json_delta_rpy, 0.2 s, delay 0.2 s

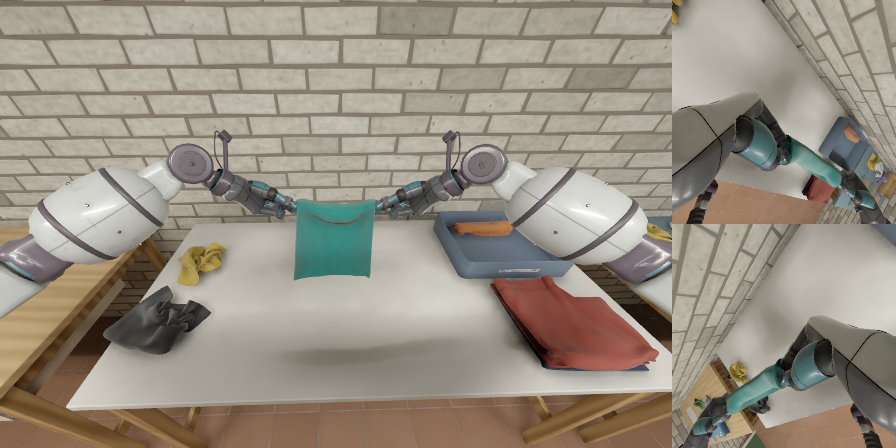R 710 -118 1143, -6 97 -23, 45 -18 -88, 0, tips 18 48 154, 25 67 156, 9 55 81. L 709 111 1144, -8 -97 -23, -45 -17 88, 0, tips 17 -47 153, 25 -67 154, 9 -56 81. Base. Head 0 38. Camera 176 0 1501, 79 0 -62, 0 -100 0

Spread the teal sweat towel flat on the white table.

{"right": {"position": {"x": 5.5, "y": -0.1, "z": -11.3}, "rotation": {"roll": 1.3, "pitch": 11.1, "yaw": -2.3}}, "left": {"position": {"x": 6.0, "y": -0.2, "z": -12.5}, "rotation": {"roll": -1.6, "pitch": 10.4, "yaw": 1.9}}}
